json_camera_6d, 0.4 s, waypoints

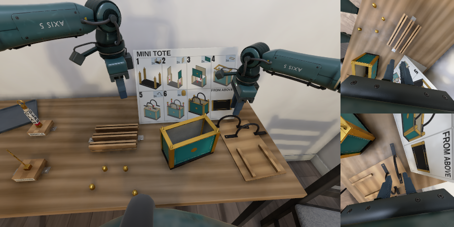R 245 -19 618, 0 72 69, 5 -69 72, 30. L -148 -66 505, 0 72 69, -39 -63 67, 17. Base. Head -9 43. Camera 521, 0 -73 -69
{"right": {"position": [0.245, -0.019, 0.618], "rotation": [-0.999, -0.039, 0.036, 0.053, -0.689, 0.723], "gripper": 0.030}, "left": {"position": [-0.148, -0.066, 0.505], "rotation": [-0.923, 0.269, -0.277, -0.386, -0.634, 0.670], "gripper": 0.017}, "base": [0.000, 0.000, 0.000], "head": [-0.154, 0.758]}

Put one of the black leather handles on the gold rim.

{"right": {"position": [0.244, 0.016, 0.652], "rotation": [-0.999, -0.039, 0.036, 0.053, -0.689, 0.723], "gripper": 0.030}, "left": {"position": [-0.148, -0.066, 0.505], "rotation": [-0.923, 0.269, -0.277, -0.386, -0.634, 0.670], "gripper": 0.017}, "base": [0.000, 0.000, 0.000], "head": [-0.155, 0.758]}
